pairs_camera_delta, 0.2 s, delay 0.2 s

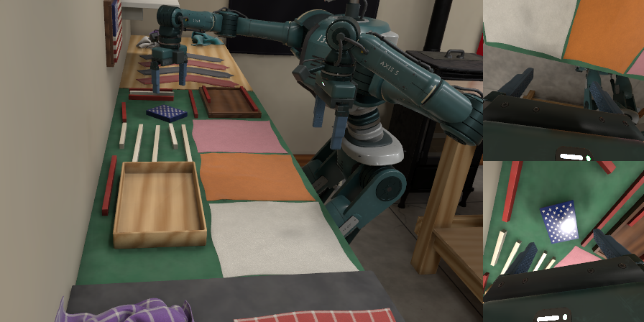R -226 -237 1467, -7 90 43, 56 -32 76, 110. L 183 -62 1007, -8 90 43, -16 -44 88, 110. Base. Camera 535, 8 -90 -43

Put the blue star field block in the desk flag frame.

R: position x=-1 y=+6 z=+3 rotation rx=-0.1 ry=+0.0 rz=+0.0 | L: position x=+0 y=+0 z=+0
